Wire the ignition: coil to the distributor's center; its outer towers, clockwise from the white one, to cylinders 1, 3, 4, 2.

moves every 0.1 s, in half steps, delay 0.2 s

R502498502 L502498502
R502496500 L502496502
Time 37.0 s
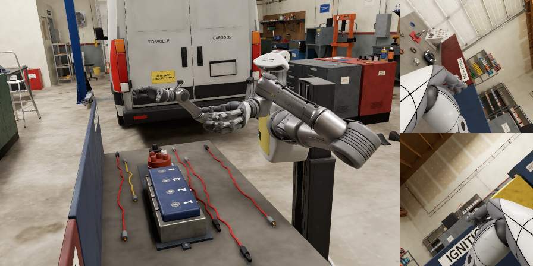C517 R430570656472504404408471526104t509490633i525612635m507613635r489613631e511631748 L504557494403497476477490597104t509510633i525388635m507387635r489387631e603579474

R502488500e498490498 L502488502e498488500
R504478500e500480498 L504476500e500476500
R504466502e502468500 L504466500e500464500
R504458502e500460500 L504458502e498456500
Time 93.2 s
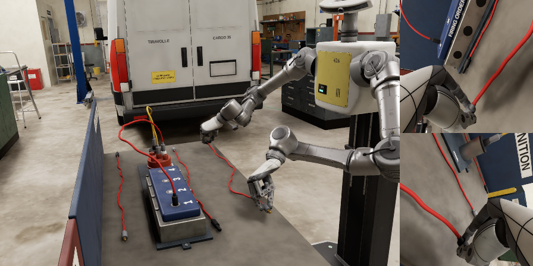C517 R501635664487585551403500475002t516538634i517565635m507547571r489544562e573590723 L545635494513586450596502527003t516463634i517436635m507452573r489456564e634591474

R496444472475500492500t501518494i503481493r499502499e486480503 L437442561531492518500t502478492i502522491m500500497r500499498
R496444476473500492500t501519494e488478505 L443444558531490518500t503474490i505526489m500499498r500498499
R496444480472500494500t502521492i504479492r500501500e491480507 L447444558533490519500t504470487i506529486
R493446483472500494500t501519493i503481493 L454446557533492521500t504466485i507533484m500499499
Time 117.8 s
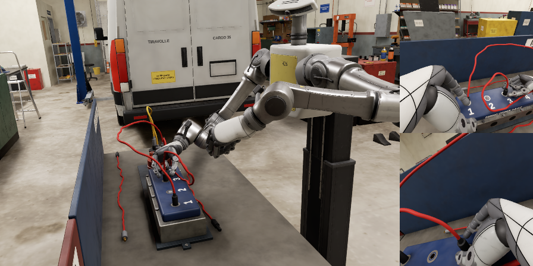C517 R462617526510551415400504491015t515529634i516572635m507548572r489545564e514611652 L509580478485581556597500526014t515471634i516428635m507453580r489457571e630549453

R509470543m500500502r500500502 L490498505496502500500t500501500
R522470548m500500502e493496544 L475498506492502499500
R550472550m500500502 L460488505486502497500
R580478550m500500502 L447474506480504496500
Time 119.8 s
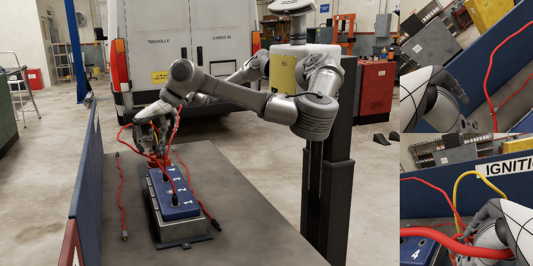C517 R458597596510573432401502488017t515527634i517573635m507547580r489543570e509580716 L458576478497600500599503511018t515473634i517425635m507453580r489457571e567552458

R414500580537498509500i499502500 L467536510486504499500
R414504572537498509500t500502500 L469538506486502499500
R412506572539498509500i500499500m499501501r499500500 L472542504488502501500
R408508579539496509500t501505499i500501500 L471544508488502501500
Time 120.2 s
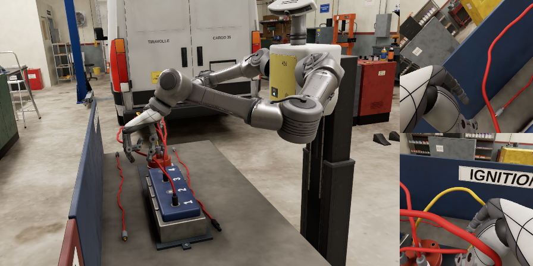C517 R440598612507588453401500486020t514524634i516575636m507546580r490543572e504563719 L451584479499599490600502508018t515473634i517425635m507453580r489457571e560555463

R403508589537496509500 L471544512486502499500
R396508600537496509500t501508499i498512502 L471544518486504499500
R497502514496500500500t502510499i497518503 L499490516500500500500 B500500500
R516496505482500495500t502512499i496527505
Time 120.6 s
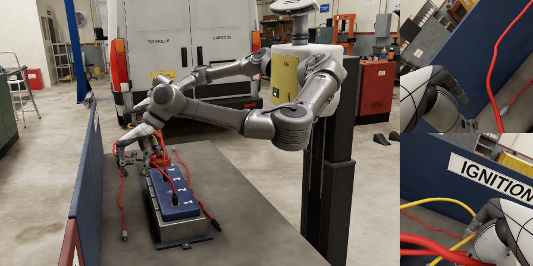C517 R426602620502598480401498483016t514521635i519560633m506547581r489543572e498558714 L446594476499598482600502507018t515473634i517425635m507453580r489457571e555560467

Rt502511499i496527503 L505474518
Ri496520501
Ri496520501
Ri496519501
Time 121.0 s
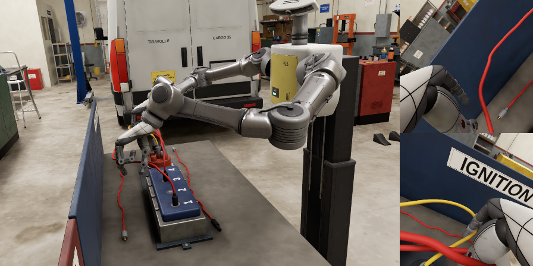C517 R427604621499598482401496484015t515527634i517569635m506547581r489543572e498560712 L445592479499598482600502507018t515473634i517425635m507453580r489457571e554560467

R488494523t501505499i496518500
R488496523t501504499
R489496519t501503499
R489494515
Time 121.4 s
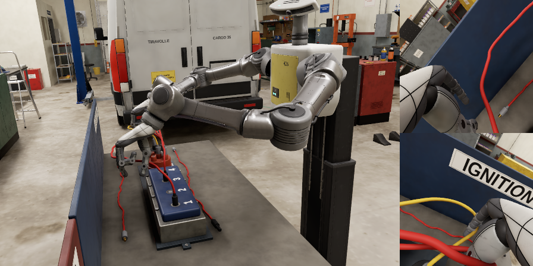C517 R427604619500598482401497483014t515530634i516574636m506547581r489543572e497560712 L446593477499598482600502507018t515473634i517425635m507453580r489457571e555560467

R491494513t500502499
hold
R491496513
R493496514t500502500i497513500
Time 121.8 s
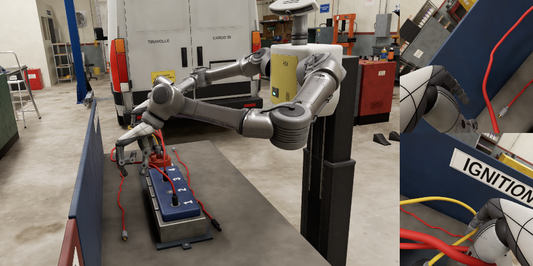C517 R427604619500598482402497483016t515530634i516575635m506547581r489543572e497560712 L446593477499598482600502507018t515473634i517425635m507453580r489457571e555560467

R493496512t500501500
Ri497512500
Ri497511501
hold
